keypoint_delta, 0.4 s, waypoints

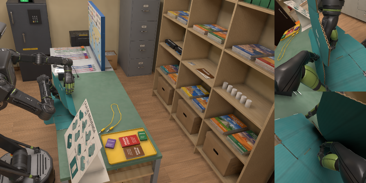R -558 1029 1475, -13 99 -7, 83 14 54, 0, tips 33 78 95, 29 109 121, 5 40 64, -10 38 58, -22 37 54. L -510 997 1593, -17 98 -3, -43 -5 90, 96, tips 15 12 123, 20 -107 124, 4 -106 125, -12 -107 122, -28 -103 103. Base. Camera 1899, 4 52 85, 100 -7 0

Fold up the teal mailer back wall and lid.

R479521486533506516541499521t500500500i499493503m501500500r500500500l500500500 L503500497498495508491502506t500500500i510509503m500499500r500500500l500499499 B500500500
